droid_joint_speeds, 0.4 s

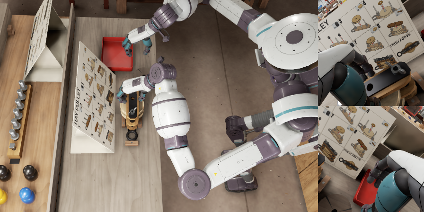R joints 108 58 -57 120 -120 89 -126, 727 -243 158, 0 0 -100, 100 0 0, 52, tips 21 22 153, 33 94 154, 9 94 154. L joints 110 29 -64 112 47 -101 68, 750 -2 128, 0 0 -100, -100 0 0, 49, tips 21 -23 153, 34 -93 155, 9 -93 154. Torso joints 289. Base. Camera 779 853 1507, -9 -51 -86, -100 4 8

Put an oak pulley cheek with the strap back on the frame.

[0.00, 0.00, 0.00, 0.00, 0.00, 0.00, 0.00, 0.56, 0.000, 0.000, 0.000, 0.000, 0.000, 0.000, 0.000, 0.000, 0.000, -0.03, 0.01, -0.01, 0.00, -0.03, 0.02, 0.00, 0.71, 0.000, 0.000, 0.000, 0.000, 0.000, 0.000, 0.000, 0.000, 0.000, 0.000, 0.000, 0.000, 0.000]
